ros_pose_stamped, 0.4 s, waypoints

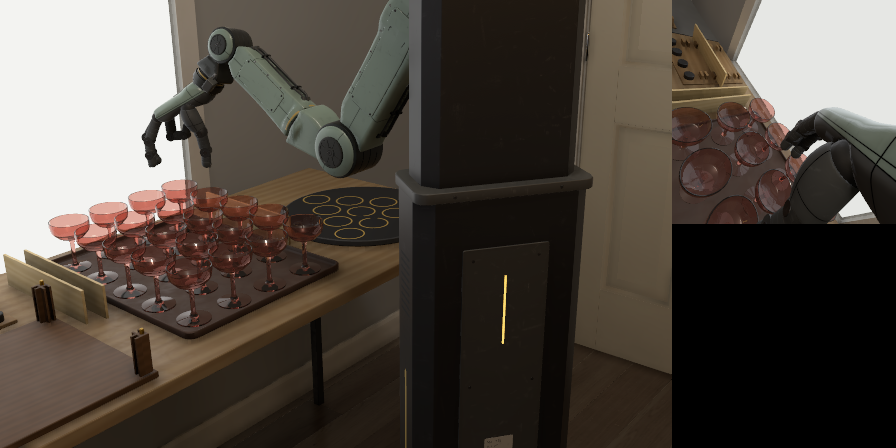R 535 424 1013, 0 -1 -100, 43 90 -1, 96, tips 20 -1 149, 31 114 150, 8 113 150, -14 49 80. Camera -1223 453 1509, 92 -19 -35, -21 -98 -3
pose: {position: {x: 0.5346, y: 0.4237, z: 1.0126}, orientation: {x: 0.221, y: 0.975, z: -0.003, w: 0.000}}
gripper: {position: 0.0957}
thumb: {thumb_x: 0.0196, thumb_y: -0.0012, thumb_z: 0.1486}
index: {index_x: 0.0306, index_y: 0.1138, index_z: 0.1497}
middle: {middle_x: 0.0080, middle_y: 0.1133, middle_z: 0.1499}
ring: {ring_x: -0.0137, ring_y: 0.0486, ring_z: 0.0800}

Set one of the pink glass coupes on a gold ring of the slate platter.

pose: {position: {x: 0.4927, y: 0.5671, z: 1.0076}, orientation: {x: 0.077, y: 0.997, z: 0.002, w: 0.001}}
gripper: {position: 0.0958}
thumb: {thumb_x: 0.0197, thumb_y: -0.0014, thumb_z: 0.1481}
index: {index_x: 0.0306, index_y: 0.1138, index_z: 0.1496}
middle: {middle_x: 0.0083, middle_y: 0.1133, middle_z: 0.1498}
ring: {ring_x: -0.0137, ring_y: 0.0486, ring_z: 0.0802}
